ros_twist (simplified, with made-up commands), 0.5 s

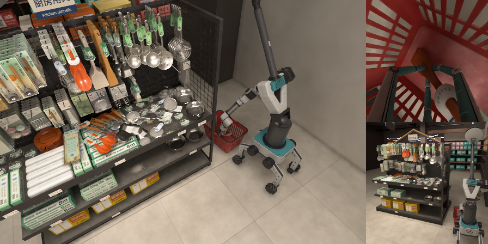R 574 80 58, 37 -1 -93, -93 0 -37, 6, tips 0 -12 198, 5 6 198, -5 6 198. Base. Camera -516 1330 1910, 58 -40 -71, -61 -79 -5

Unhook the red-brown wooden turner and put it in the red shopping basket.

twist: {linear: {x: -0.026, y: 0.000, z: -0.050}, angular: {x: 0.00, y: 0.00, z: 0.00}}
gripper: {position: 0.029}
thumb: {thumb_x: 0.000, thumb_y: -0.016, thumb_z: 0.003}
index: {index_x: 0.024, index_y: 0.011, index_z: 0.006}
middle: {middle_x: -0.021, middle_y: 0.010, middle_z: 0.004}
cmd_vel: {linear: {x: 0.000, y: 0.000}, angular: {z: 0.000}}
